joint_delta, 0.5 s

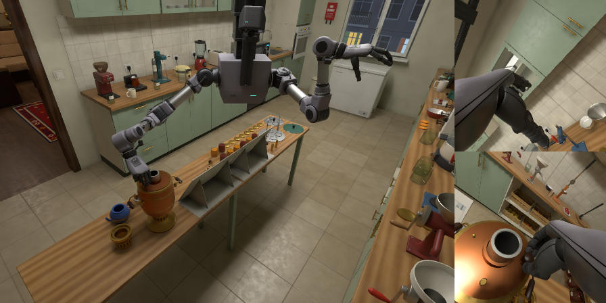R joints 19 52 82 78 -79 -49, 504 -525 333, 0 0 -100, 73 69 0, 17, tips 12 30 124, 22 62 125, 5 62 125, -11 40 60, -27 38 56. L joints 72 17 118 137 110 164, 511 433 867, 27 67 -69, -50 -51 -69, 96, tips 15 12 123, 26 -105 124, 5 -106 125, -16 -106 122, -40 -102 103. Torso joints 609. Base. Camera 1431 -247 1117, -83 10 -55, 10 99 4

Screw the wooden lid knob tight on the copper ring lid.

R435523570459592653485t508522493i499492498m500489496r500502496l500501497 L500500500500499500500 B500500500
